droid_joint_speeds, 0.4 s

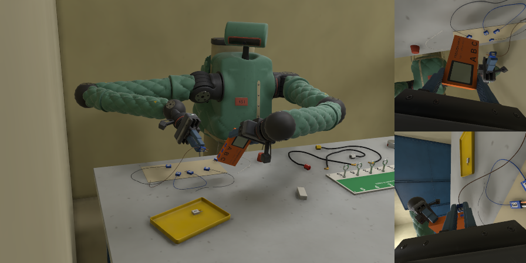R joints -33 88 35 136 40 -38 -50, 675 -420 122, 91 23 -36, -27 -33 -90, 15. L joints 91 -7 -80 50 -34 113 62, 739 -291 168, -86 -17 -48, -2 -93 36, 70. Torso joints 464. Camera 1794 -762 592, -90 27 -34, 27 96 4

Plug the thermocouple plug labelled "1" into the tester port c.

[-0.02, 0.12, -0.06, 0.00, -0.16, 0.03, 0.21, 1.00, -0.01, -0.01, 0.00, -0.01, 0.02, 0.00, 0.03, 0.46, -0.001]
